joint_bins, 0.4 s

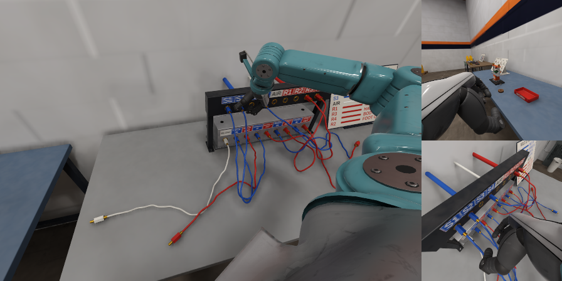R joints 70 89 -63 111 71 -85 140, 431 -498 1098, 49 31 -82, -23 -85 -46, 17, tips 17 25 106, 17 70 108, 7 43 74. L joints -32 38 38 134 22 -50 79, 394 475 1063, 67 -21 -71, -52 -81 -25, 17, tips 17 -25 106, 17 -70 107, 6 -44 74. Torso joints 386. Base. Head -42 42. Camera 105 -55 1449, 55 -50 -67, -67 -74 0

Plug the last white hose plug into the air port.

129 126 129 128 127 126 129 45 128 128 128 128 128 128 128 128 128 129 129 127 125 129 129 128 44 128 128 128 128 128 128 128 128 128 128 87 94 153 128 128
